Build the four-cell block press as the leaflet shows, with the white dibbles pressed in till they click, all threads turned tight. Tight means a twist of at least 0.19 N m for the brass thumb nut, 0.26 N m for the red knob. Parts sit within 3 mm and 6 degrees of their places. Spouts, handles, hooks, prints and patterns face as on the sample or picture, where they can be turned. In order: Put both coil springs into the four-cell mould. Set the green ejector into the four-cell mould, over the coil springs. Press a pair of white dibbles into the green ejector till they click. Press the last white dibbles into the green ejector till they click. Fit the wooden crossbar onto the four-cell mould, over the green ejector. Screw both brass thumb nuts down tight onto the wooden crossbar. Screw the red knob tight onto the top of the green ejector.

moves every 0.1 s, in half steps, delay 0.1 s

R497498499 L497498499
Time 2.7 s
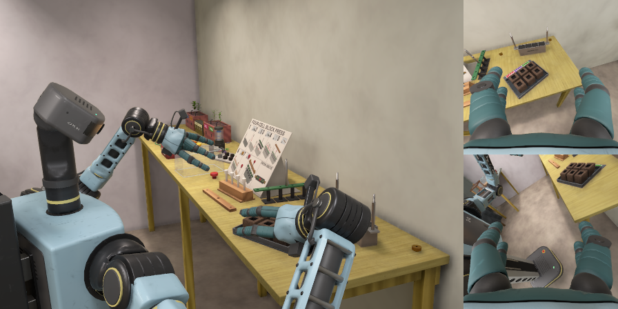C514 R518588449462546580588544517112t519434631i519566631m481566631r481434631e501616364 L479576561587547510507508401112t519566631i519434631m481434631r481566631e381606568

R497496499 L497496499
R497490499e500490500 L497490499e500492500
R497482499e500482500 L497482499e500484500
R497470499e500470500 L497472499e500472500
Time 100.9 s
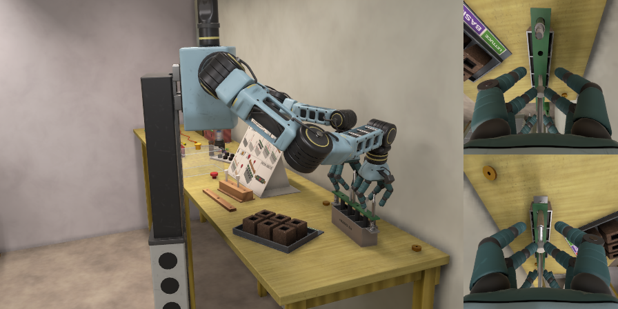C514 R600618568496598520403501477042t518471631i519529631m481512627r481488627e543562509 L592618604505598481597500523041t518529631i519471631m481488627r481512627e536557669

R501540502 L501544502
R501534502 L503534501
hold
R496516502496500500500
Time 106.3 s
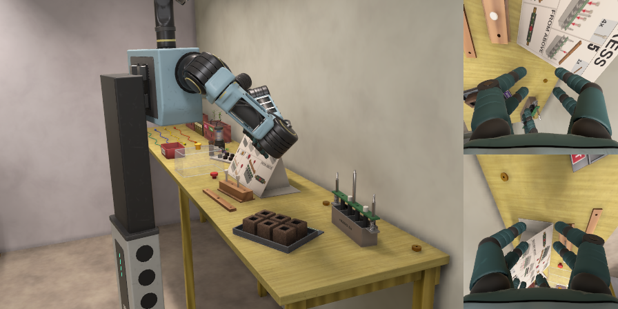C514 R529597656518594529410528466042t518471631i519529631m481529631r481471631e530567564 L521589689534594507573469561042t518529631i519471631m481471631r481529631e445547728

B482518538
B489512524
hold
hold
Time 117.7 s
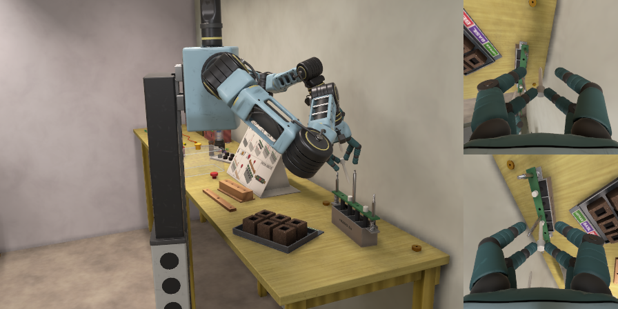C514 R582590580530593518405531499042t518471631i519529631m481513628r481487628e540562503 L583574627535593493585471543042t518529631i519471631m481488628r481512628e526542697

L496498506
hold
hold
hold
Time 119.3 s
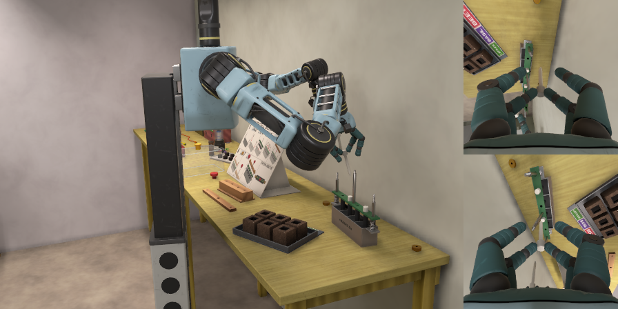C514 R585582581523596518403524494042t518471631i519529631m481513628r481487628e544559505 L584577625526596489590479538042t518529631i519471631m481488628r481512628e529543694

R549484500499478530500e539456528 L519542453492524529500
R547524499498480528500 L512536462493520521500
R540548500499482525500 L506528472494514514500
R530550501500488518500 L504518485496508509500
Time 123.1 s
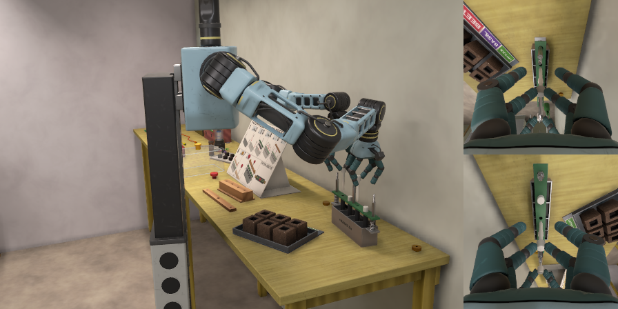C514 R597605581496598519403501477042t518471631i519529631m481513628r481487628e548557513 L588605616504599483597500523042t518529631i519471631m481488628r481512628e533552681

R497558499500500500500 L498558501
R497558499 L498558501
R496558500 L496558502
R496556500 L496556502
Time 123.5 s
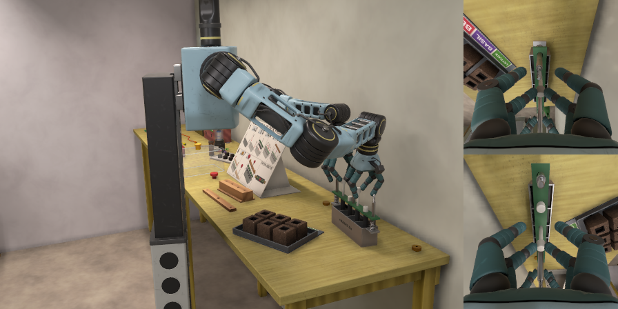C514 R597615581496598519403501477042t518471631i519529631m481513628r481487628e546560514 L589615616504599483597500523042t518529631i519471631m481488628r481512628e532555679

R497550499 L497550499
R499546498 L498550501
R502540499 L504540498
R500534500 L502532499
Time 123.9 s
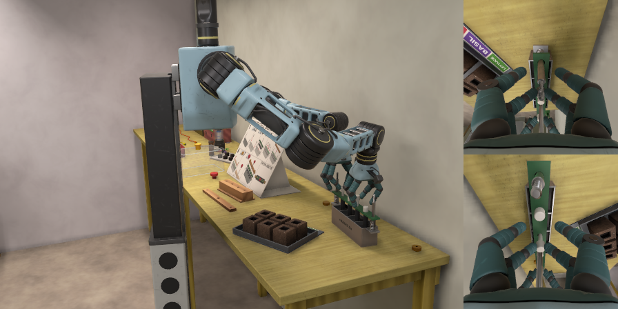C514 R596622581496598520403501477042t518471631i519529631m481512627r481487627e546562516 L588622616505598483597499523042t518529631i519471631m481488627r481512627e531557678

R497530499 L497528499502500499500
R497526499 L497526499
R499522498 L499524498
hold
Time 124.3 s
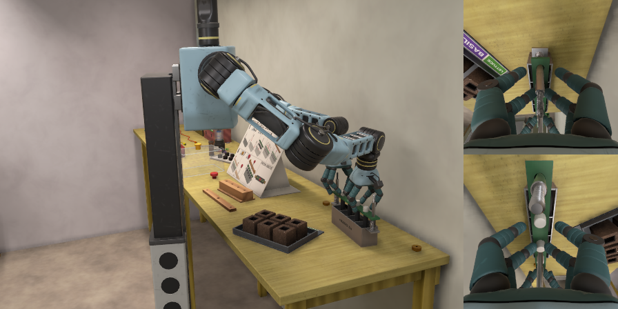C514 R596626581497598520403501477042t518471631i519529631m481512627r481487627e545563517 L588626616505598482597499523042t518529631i519471631m481488627r481512627e531558677

L500514500
hold
hold
Rm500492497r500509497 Lm500508497r500492497
R498512501m500499500r500499500 L499512498m500501500r500501500
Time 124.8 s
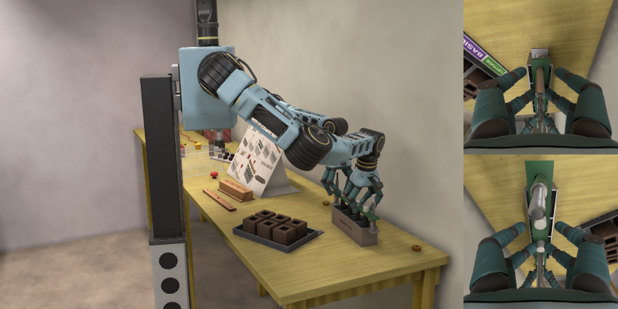C514 R597626581497598520403501477042t518471631i519529631m481512627r481487627e545563517 L588626616506598482597499523042t518529631i519471631m481488627r481512627e531559677

R498496501t500498500i500502500m500502500r500498500 L499496498t500502500i500498500m500498500r500502500
R498474501t500501500i500501500 L501474497t500501500i500499500m500498500r500502500
R498432501i500499500 L501438497t500499500i500501500
R498398501i500499500 L499402498t500499500i500501500
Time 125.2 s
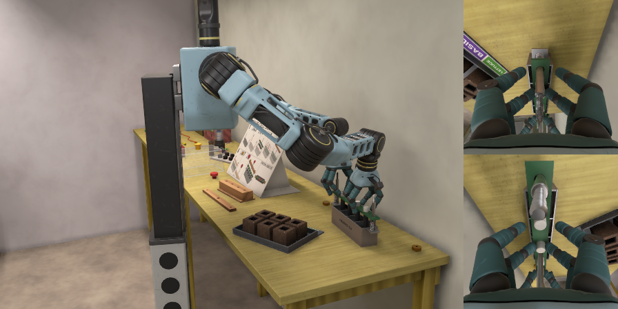C514 R597626581496598519403501477043t518470631i519530631m481515627r481485628e545563517 L589626616505598483597499523044t518530631i519470631m481485627r481514627e531558677

R496376500m500506501r500494501e519472488 L495380498501504497500m500495501r500505501
R494372501m500511502r500489502 L495372498504512494500m500490503r500511503
R492382502m500512503r500489503 L497370499508536480500m500489503r500511503
R487400506500502500500r500491502 L497370499514562466500m500491503r500509503
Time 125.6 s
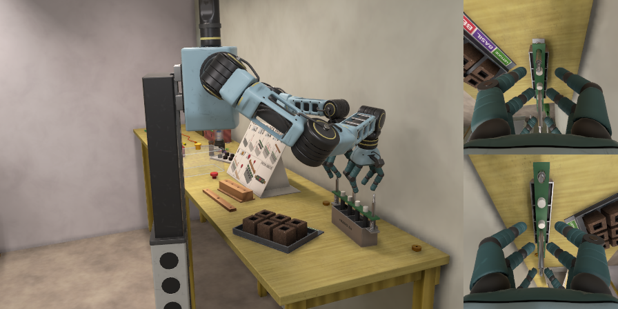C514 R597607581497598519403501477041t518471631i519529631m481519628r481481628e548558513 L589608616506598484598497521042t518529631i519471631m481481628r481519628e533553681

R464424518502506495500m500506502r500495502 L497372499521582458500m500494502r500506502
R437446530504510489500r500497501 L495378498527588455500
R409472541503514483500 L492392497528580459500
R393496550504516480500 L493412499525566465500
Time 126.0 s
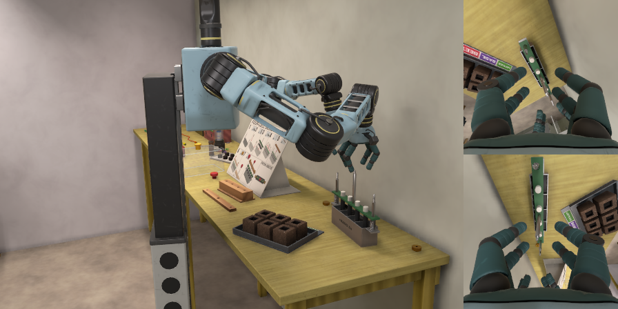C514 R592592584500598520402505480041t518471631i519529631m481528631r481472631e549556512 L589586616523597488594475478042t518529631i519471631m481472631r481528631e535543686

R391530550506518481500r500499500 L496446500516540478500m500499500r500501500
R403558547507516483500 L497474499509520491500
R421586538506512486500
R436606528504510489500
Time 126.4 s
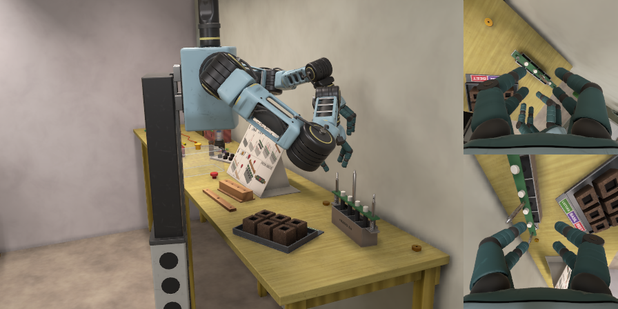C514 R575596592514597521402517490041t518471631i519529631m481529631r481471631e544562510 L589574616535593491579466449042t518529631i519471631m481472631r481529631e536537688

R447618520503508492500
R454620516504506494500
R462606514504504494500t500499500
R470588511504504494500
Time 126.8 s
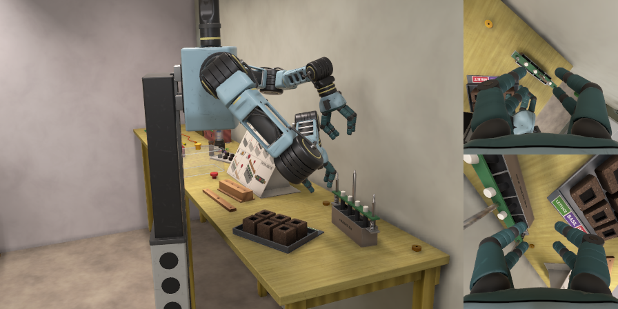C514 R565615597521595522403522496041t518471631i519529631m481529631r481471631e536570510 L589574616534594491578466448042t518529631i519471631m481471631r481529631e536537688

R480556505
hold
R496508500
hold
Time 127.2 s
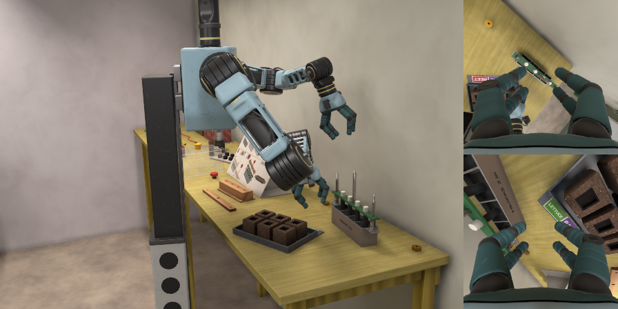C514 R561627598524594523403525498042t518471631i519529631m481529631r481471631e532573511 L589574616534594491578466448042t518529631i519471631m481471631r481529631e536537688

hold
hold
B499502503
B496510514
B491520528
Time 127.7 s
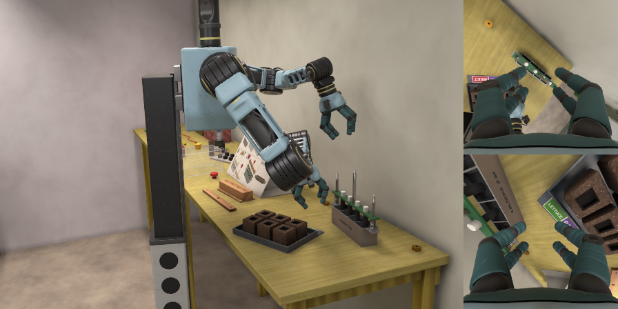C514 R561627599524594523403525498042t518471631i519529631m481529631r481471631e532573511 L589574616534594491579466448042t518529631i519471631m481471631r481529631e535537688

B486530542
B481538554
B477545564
L493498504499500498500 B475549570
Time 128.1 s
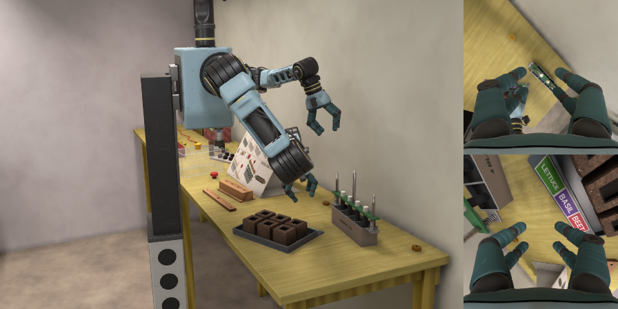C514 R553627620521594526404525486042t518471631i519529631m481529631r481471631e533573531 L578574641535594495584467458042t518529631i519471631m481471631r481529631e516537707

B474550572
B474549572
B476547569
B479542562
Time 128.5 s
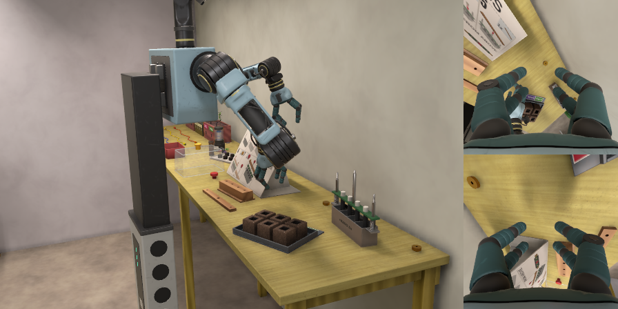C514 R529627657515594530409525466042t518471631i519529631m481529631r481471631e530573565 L549574683536593503591466477042t518529631i519471631m481471631r481529631e476537733

B482536552
B486528540
B491518526
B497508511
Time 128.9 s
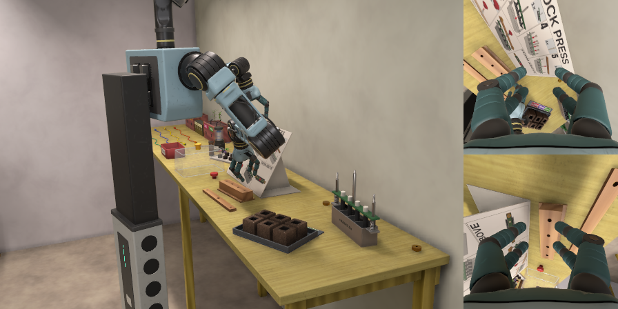C514 R507627681510594532416525452042t518471631i519529631m481529631r481471631e523573589 L522574710535593508593465492042t518529631i519471631m481471631r481529631e442537747

L507500492
hold
hold
hold
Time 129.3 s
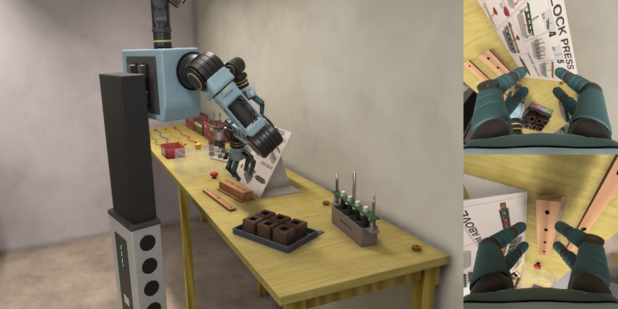C514 R505627683509594532417525450042t518471631i519529631m481529631r481471631e522573592 L521574712534593509594466493042t518529631i519471631m481471631r481529631e439537748

hold
hold
hold
hold
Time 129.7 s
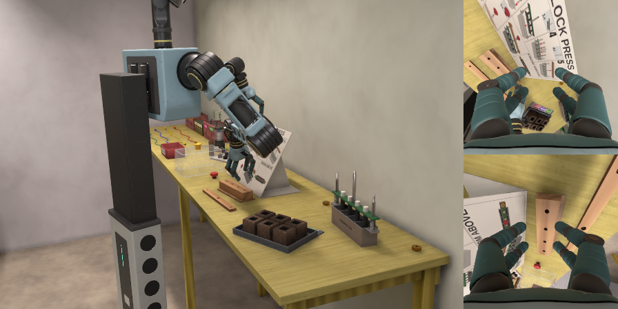C514 R504627683509594532417525450042t518471631i519529631m481529631r481471631e522573592 L519574712535593509594466494042t518529631i519471631m481471631r481529631e438537748

R478506496493502504500i500499500m500499500r500501500
R450514494483506506500t500501500i500499500m500500501
R414528494470510511500i500500501m500500501
R394538493462514514500i500501500m500501500e462516580
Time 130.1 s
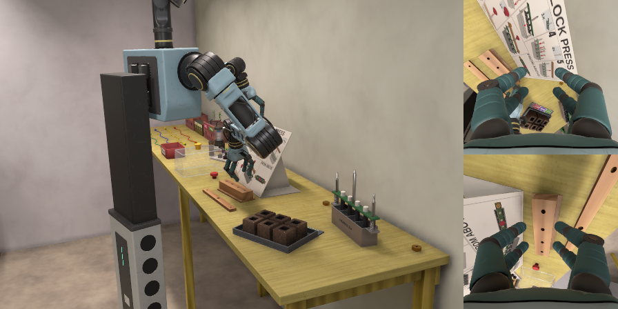C514 R502628683508596528416522450041t518471631i519528631m481528631r481471631e521574595 L520574712534593509594466494042t518529631i519471631m481471631r481529631e438537748

R394544493462514514500i500501500m500500499e460512581
R411544493468512512500e467504573
R438534493475508508500e475498553
R462522495485506505500i500499500e488494538
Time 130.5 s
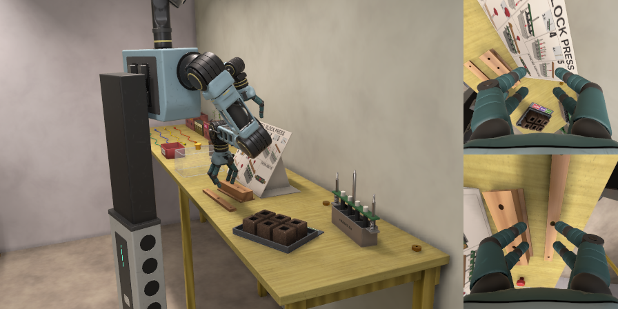C514 R484635681502600507411505455041t518471631i519529631m481529631r481472631e514577607 L520574712535593509594466494042t518529631i519471631m481471631r481529631e438537748

R482512496
hold
hold
hold
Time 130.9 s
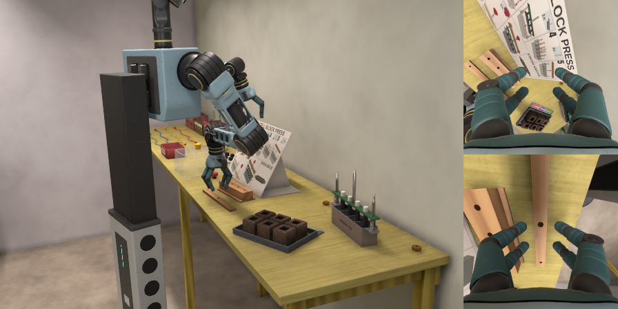C514 R480638681500600500410500457041t518471631i519528631m481528631r481472631e512576612 L520574712535593509594466494042t518529631i519471631m481471631r481529631e438537748

R499498498
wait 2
R500518496
R502538495
R502556495
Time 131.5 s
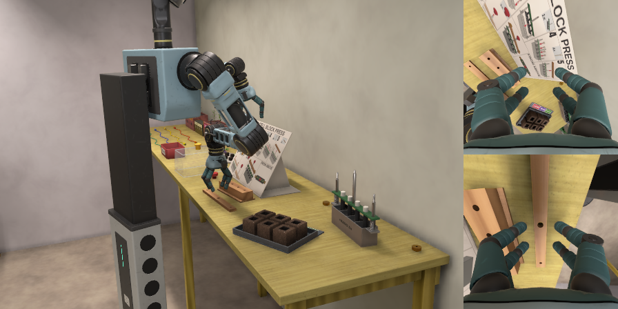C514 R480640681500600500410500457041t518471631i519528631m481528631r481472631e512576612 L520574712535593509594466494042t518529631i519471631m481471631r481529631e438537748

R501560497499500498500
R499548498
R499532498
R499516498
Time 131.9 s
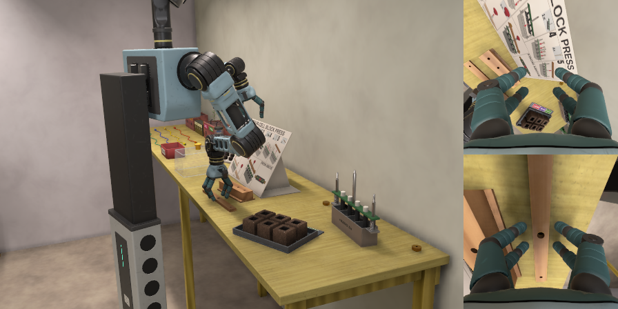C514 R480649681500600499410500457041t518471631i519528631m481528631r481472631e509578612 L520574712535593509594466494042t518529631i519471631m481471631r481529631e438537748

hold
hold
hold
hold
R500500496t500511500i500489500m500489500r500511500
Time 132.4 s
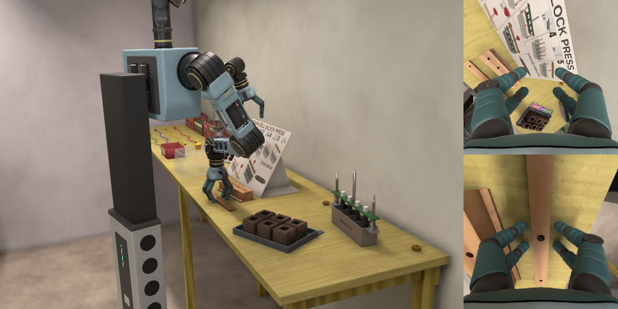C514 R480651681500600500410500457041t518471631i519528631m481528631r481472631e509578612 L520574712535593509594466494042t518529631i519471631m481471631r481529631e438537748

R500500496501500502500t500508499i500488497m500488498r500512498
Rt500503500i500496500m500497500r500503500
Rt500502500m500500501r500501500
Rt500513496i500482494m500483494r500519493
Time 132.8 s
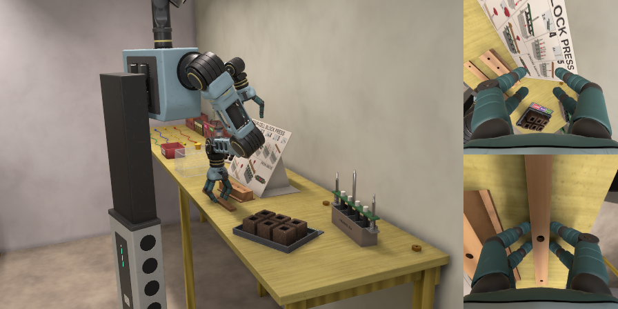C514 R480651680500600500410500457027t518478631i519521631m481522630r481478631e509578612 L520574712535593509594466494042t518529631i519471631m481471631r481529631e438537748

Rt500525489i500464481m500464482r500536481
R499498498t500530483i500455469m500456470r500544470
Rt500529484r500542471
hold
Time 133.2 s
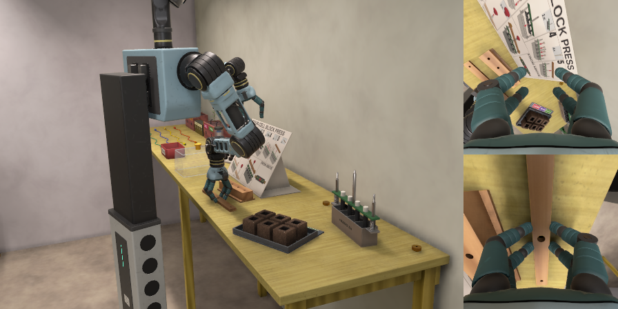C514 R480651680499600500410499457021t518482629i519519630m481520630r481482630e509578612 L520574712535593509594466494042t518529631i519471631m481471631r481529631e438537748

Rr500541472
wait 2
R499476498
R501450497502498499500
R504414496502490499500
R512390492504478498500
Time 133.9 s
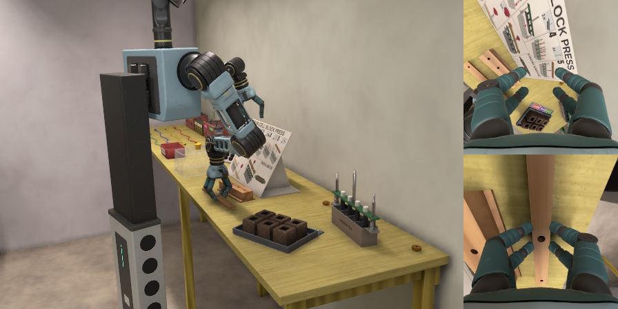C514 R480647680500600500410500457021t518482629i519519630m481520630r481482630e510577611 L520574712535593509594466494042t518529631i519471631m481471631r481529631e438537748

R526374485503456496500
R539370480504434494500
R550372475504416491500
R555376472504408489500t500527486
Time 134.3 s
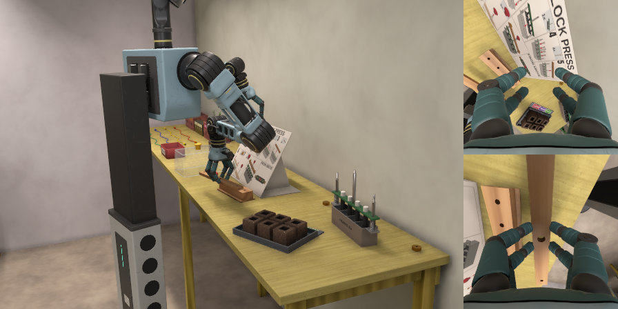C514 R484627679501600503422503438021t518482629i519519630m481520630r481482630e519572610 L520574712535593509594466494042t518529631i519471631m481471631r481529631e438537748

R561388469504398487500
R563404469503392483500
R566426467500386482500
R568444466499384480500
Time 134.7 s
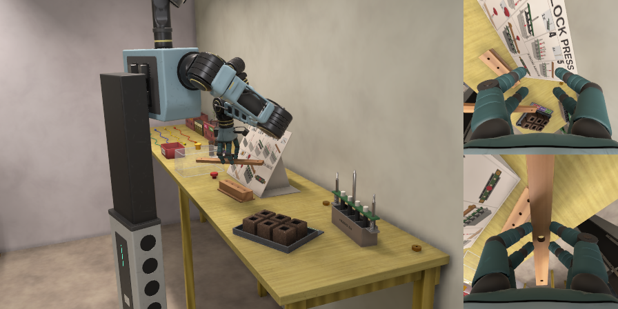C514 R494608674506599508469510405021t518482629i519519630m481520630r481482630e533560606 L520574712535593509594466494042t518529631i519471631m481471631r481529631e438537748

R568462466498386479500
R568472466497386477500
R569482468496388475500
R567488468495388473500
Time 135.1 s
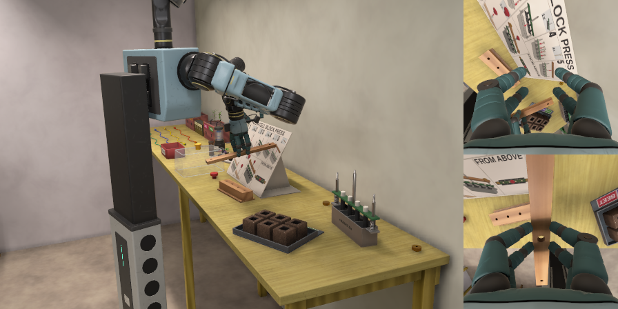C514 R506600669511598514537509408021t518482629i519519630m481520630r481482630e542548597 L520574712535593509594466494042t518529631i519471631m481471631r481529631e438537748

R567492468493388472500
R566492467492388471500
R566492467491388469500
R564492468490392467500
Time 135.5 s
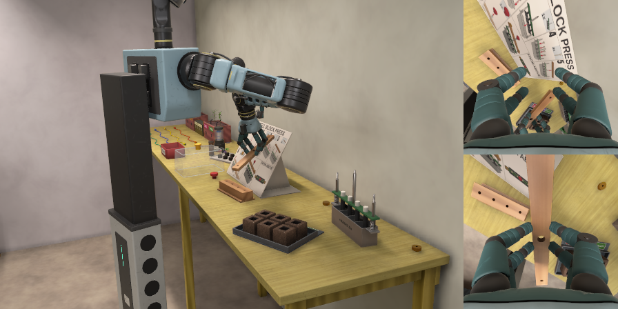C514 R518598664515597520587496451021t518482629i519519630m481520630r481482630e545538585 L520574712535593509594466494042t518529631i519471631m481471631r481529631e438537748

R559492470489404470500
R548494476491422473500
R529496486494450483500
R513498494
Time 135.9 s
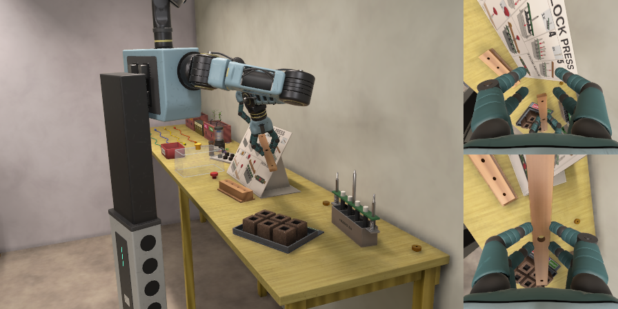C514 R529597659520595525597478508021t518482629i519519630m481520630r481482630e545532575 L520574712535593509594466494042t518529631i519471631m481471631r481529631e438537748

R502498499498492496500
hold
hold
hold
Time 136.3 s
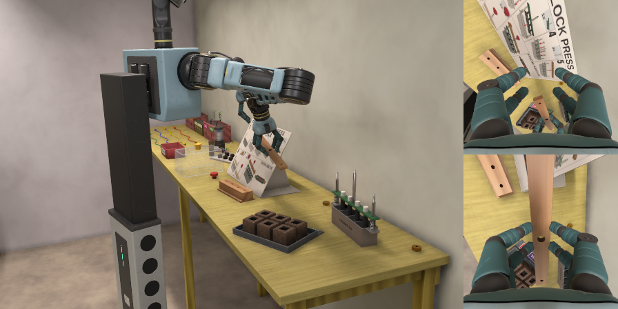C514 R531597658521594526595474519021t518482629i519519630m481520630r481482630e545531573 L520574712535593509594466494042t518529631i519471631m481471631r481529631e438537748

B500498500
B501490500
B502480500
B503469500
